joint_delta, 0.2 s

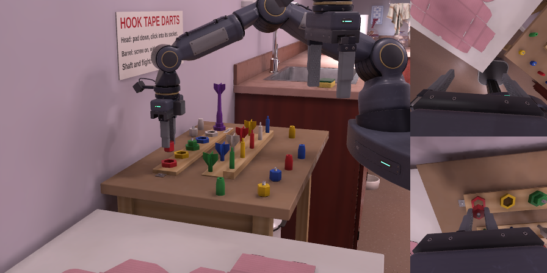R joints 1 64 1 48 -23 69 39, 655 -214 920, 0 0 -100, -51 -86 0, 25. L joints -14 12 -13 93 -18 76 5, 431 270 1139, 0 0 -100, 0 -100 0, 110. Torso joints 570. Camera 781 1034 1266, -17 -95 -26, -98 18 0

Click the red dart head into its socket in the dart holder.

R504515498500499484501475
